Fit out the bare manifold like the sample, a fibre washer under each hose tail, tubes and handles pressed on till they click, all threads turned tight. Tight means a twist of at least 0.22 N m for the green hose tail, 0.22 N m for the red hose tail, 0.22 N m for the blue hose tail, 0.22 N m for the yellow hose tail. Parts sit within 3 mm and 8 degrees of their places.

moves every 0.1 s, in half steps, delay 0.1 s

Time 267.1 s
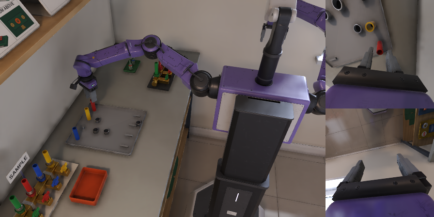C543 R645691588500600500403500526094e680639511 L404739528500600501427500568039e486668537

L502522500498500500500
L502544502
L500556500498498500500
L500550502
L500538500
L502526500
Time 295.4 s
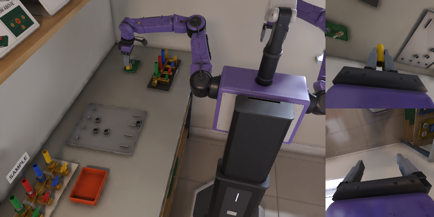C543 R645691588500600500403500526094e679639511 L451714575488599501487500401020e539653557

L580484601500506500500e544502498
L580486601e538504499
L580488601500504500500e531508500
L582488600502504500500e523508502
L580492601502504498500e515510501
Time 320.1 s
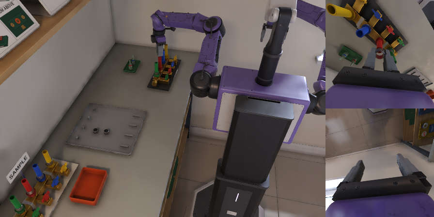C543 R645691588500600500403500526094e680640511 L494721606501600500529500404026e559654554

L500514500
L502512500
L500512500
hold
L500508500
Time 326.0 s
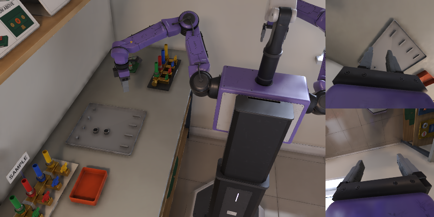C543 R645691588500600500403500526094e680639511 L449723525501600501529501404039e528646551

L428546369e381526464
L432548377e386530457
L435548384498498502500e395536453
L445546403e412536454
L456544421e431534460
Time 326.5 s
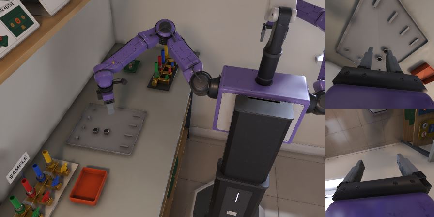C543 R645691587500600500403500526094e680639511 L433733496501600501530501405039e501652542

L469540447
L482538469
L491530485
L497518496
hold
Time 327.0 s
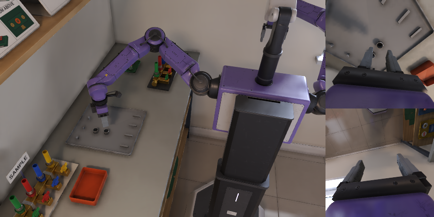C543 R645691588500600500403500526094e680639511 L428742487500600501530500405039e489658535

L500500500
hold
hold
L498528498
L498554498
L498572500
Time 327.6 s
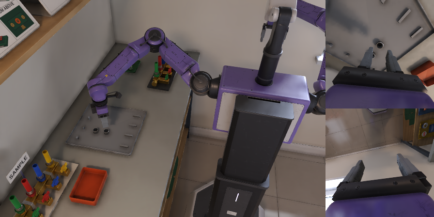C543 R645691588500600500403500526094e680639511 L427743487500600500530500405039e489658535

L500566500
L500552500
L502534500
L502520500
L500512500
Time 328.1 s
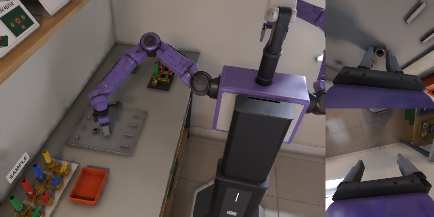C543 R645691588500600500403500526094e680639511 L427757487500600500530500405039e485663533

hold
L500502500
hold
L502500500500502500462
hold
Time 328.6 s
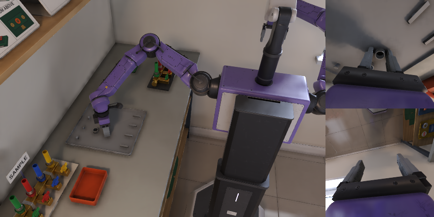C543 R645691588500600500403500526094e680639511 L427759487500600500530500405039e484664533

L500500500
hold
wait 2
L500476500e508498509
L503452504
L510428519
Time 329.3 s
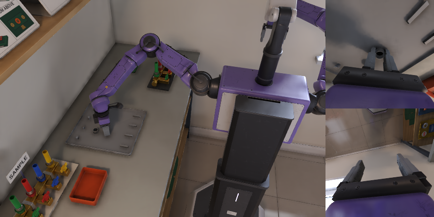C543 R645691588500600500403500526094e680639511 L427758487500600500529500404026e485663533

L521418537
L534416561
L544422579
L551432596e591460550
L555442604e597468547
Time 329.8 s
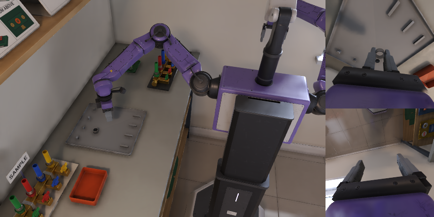C543 R645691587500600500403500526094e680639511 L433740497499600500529500404026e497654541

L557452607e600474542
L558458609e598478532
L558462609e597482526
L560466611e596484520
L560470611e592488515
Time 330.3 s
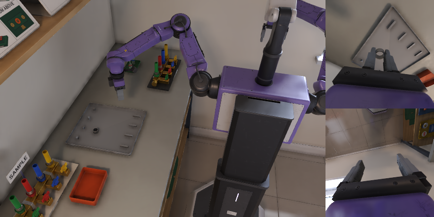C543 R645691588500600500403500526094e679640511 L446728521499600500529500404026e521648550

L558472613e587490508
L558474613e580494503
L561476615e575496500
L561478615e569498497
L561480615e560500497
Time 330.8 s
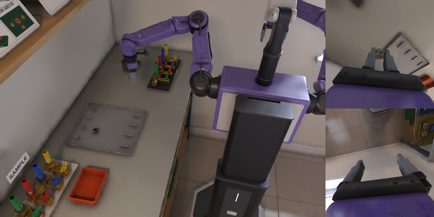C543 R645691588500600500403500526094e680639511 L459722548500600500529500404026e541646552

L561480617e552502496
L559482617502500500500e544504496
L559484615e536506495
L561486615e526508499
L561486615e520508500
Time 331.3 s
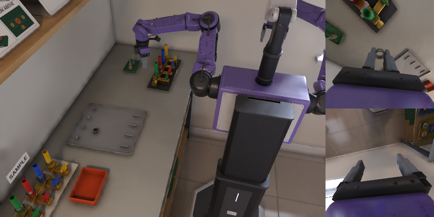C543 R645691588500600500403500526094e680640511 L473717575499600500529500404026e553647552

L561488615e511510504
L561490615e503512507
L560492613e496514511
L558494611e490518514
L555496606e483520516
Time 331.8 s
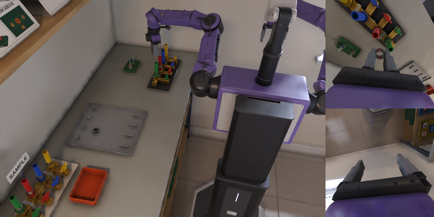C543 R645691588500600500403500526094e680639511 L488715601499600500529500404026e556650553

L546498591e481520516
L536502572e480520514
L524510548e486518513
L514518528
L507520513
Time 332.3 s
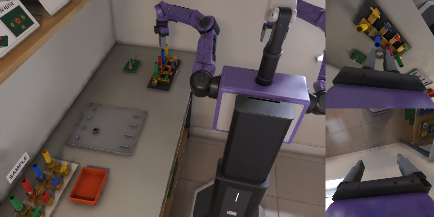C543 R645691588500600500403500526094e680640511 L498715621500600500529500404026e552655557

L501518504
L500514500
L500512498
hold
hold
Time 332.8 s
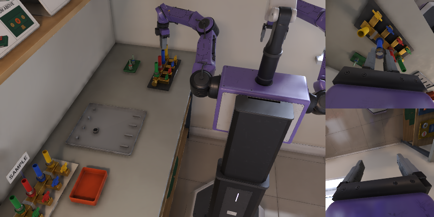C543 R645691588500600500403500526094e680639511 L499719623500600500529501404026e552657558

L500500500
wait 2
L498504500
L496510501
L496514501
L498516500
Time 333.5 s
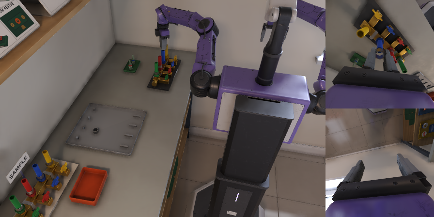C543 R645691588500600500403500526094e680639511 L499720623500600500529500404026e552657558

L500516500
L500514500
L502512500
L500510498
L500508498
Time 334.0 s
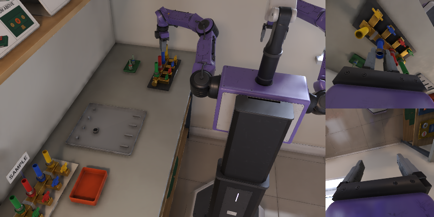C543 R645691587500600500403500526094e680639511 L498723623500600501529501404026e552659558

hold
hold
hold
hold
L502512500
L500528500
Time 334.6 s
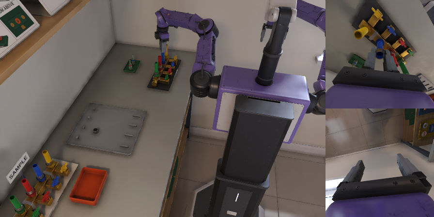C543 R645691588500600500403500526094e680639511 L498725623500600500529500404026e552659559

L500546500e504524509
L500552500e504530511
L500554500e503532514
L500552500
L500544500
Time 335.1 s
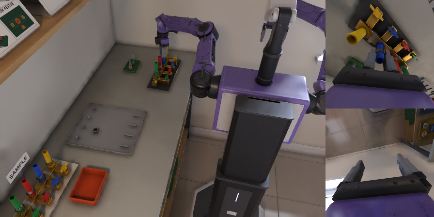C543 R645691588500600500403500526094e680640511 L498734623500600500529500404026e553664560

L500534500
L500522500
L500514500
hold
hold
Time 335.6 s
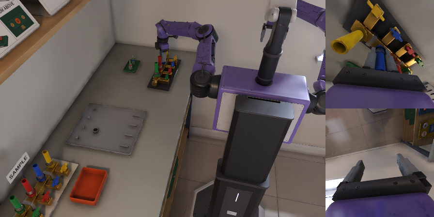C543 R645691588500600500403500526094e680639511 L498742623500600500529500404026e553668562

hold
L500500500500500498513
hold
hold
hold
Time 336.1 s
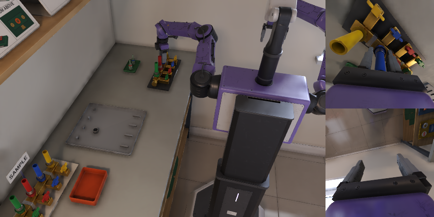C543 R645691588500600500403500526094e680639511 L498742623501600500529500404039e552668562

L502496500
L502476500
L500454500
L500426500e502468487
L497408494e501464485
L488394480
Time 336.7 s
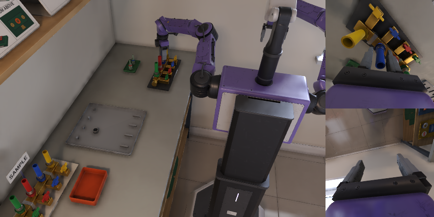C543 R645691588500600500403500526094e680639511 L498735623501600500529500404039e552664561

L475392456498502500500
L453416424
L436446398500504500500e509454472
L426476380500504500500e508468478
L423492376500506500500e501476485
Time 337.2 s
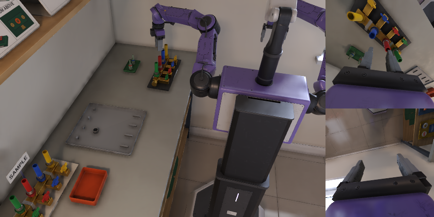C543 R645691587500600500403500526094e680640511 L491714611500600500528500404039e553651555

L421504377e490480490
L421510377498504500500e481486496
L421516375498504500500e471490497
L421518375498504502500e464494501
L421520375498504502500e454496503
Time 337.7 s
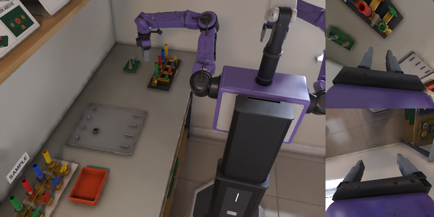C543 R645691588500600500403500526094e680639511 L473714582501600501524501403039e550647552

L421524377498504502500e443498503
L421526377500504500500e433502503
L421528377500504500500e425504500
L421528377498504500500e418506497
L423530376498506502500e411510493
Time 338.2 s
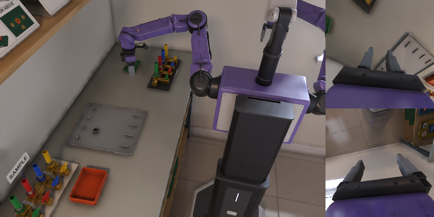C543 R645691588500600500403500526094e680640511 L454720553501600501521501402039e536646552

L423532376e406512486
L423534376498504502500e400516478
L422534379498504502500e397520471
L422536379e395526463
L422538379500504502500e395530453
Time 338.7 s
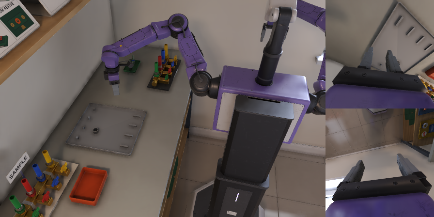C543 R645691588500600500403500526094e680639511 L437727524500600501517501402039e513648548

L424538380500504502500e396536447
L430536389498504502500
L436534400498504502500
L448532418
L459528437498502502500
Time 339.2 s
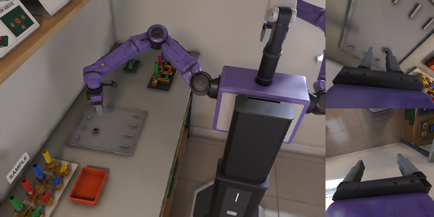C543 R645691587500600500403500526094e680639511 L420736498500600501514501401039e491656535

L472526461498502502500
L481526477
L492518489
L497508496
hold
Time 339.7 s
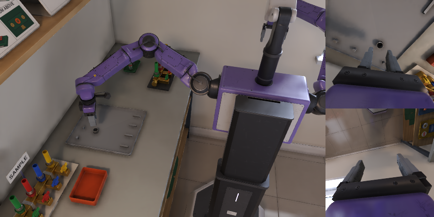C543 R645691588500600500403500526094e680639511 L414742488500600501513501401039e483661529

hold
L500528500
L500556500
L500572500
L498566500
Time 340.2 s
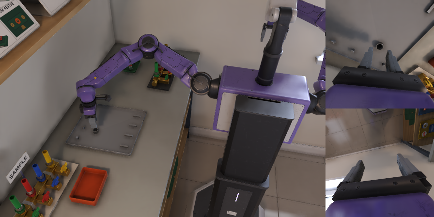C543 R645691588500600500403500526094e680639511 L414747488500600500513500401039e482663528

L500550500
L502534500
L502520500
L500514500
hold
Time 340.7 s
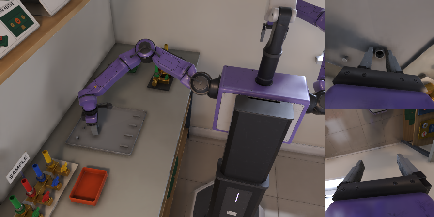C543 R645691588500600500403500526094e680639511 L414758488500600500513500401039e479667527

hold
hold
L500498500500500500462
hold
hold
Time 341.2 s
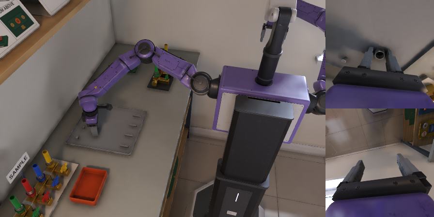C543 R645691588500600500403500526094e680639511 L414759488500600500513500401036e479668526

hold
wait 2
L502476500e506498509
L502452502
L508428511
L517420525
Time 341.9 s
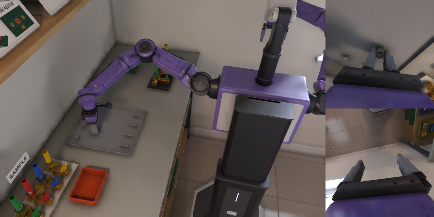C543 R645691587500600500403500526094e680640511 L413755488499600500513500401025e480667528

L538424560500502498500
L557436593500504498500
L569450617e592450568
L575458626500504500500e598460567
L577464628500504498500e603466560
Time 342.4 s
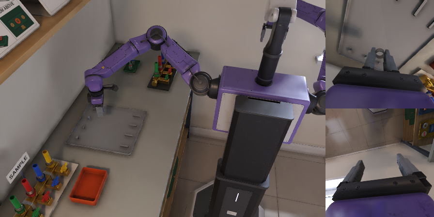C543 R645691587500600500403500526094e680640511 L423739504499600500511500401025e494655538

L577468628500506498500e603470549
L577470626502506498500e603476539
L577472628e602480531
L578472630502504498500e598484524
L578474630500504498500e593488517
